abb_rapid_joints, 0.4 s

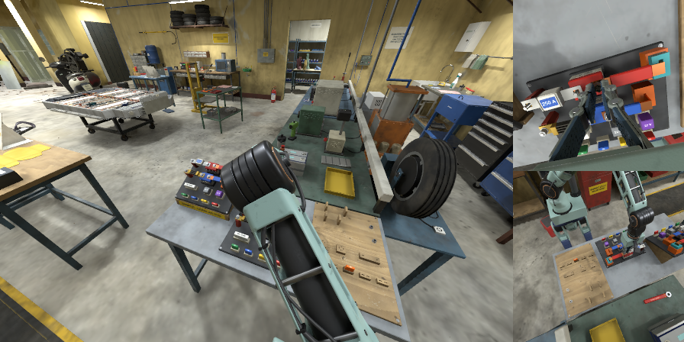R joints -60 51 -45 87 40 59 6, 506 294 86, 0 0 -100, -1 -100 0, 12. Torso joints 399. Base. Camera 1 167 691, 75 30 -59, 37 -93 0
MoveAbsJ [-60.2,50.7,-44.6,87.0,39.7,59.2,5.6], vmax, fine, tool0;
g_MoveTo 12.0;
Set_torso [399.4];
Set_base [0.0,0.0,0.0];

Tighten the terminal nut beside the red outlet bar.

MoveAbsJ [-65.3,55.5,-54.7,87.2,49.0,63.5,53.6], vmax, fine, tool0;
g_MoveTo 0.2;
Set_base [0.0,0.1,0.0];
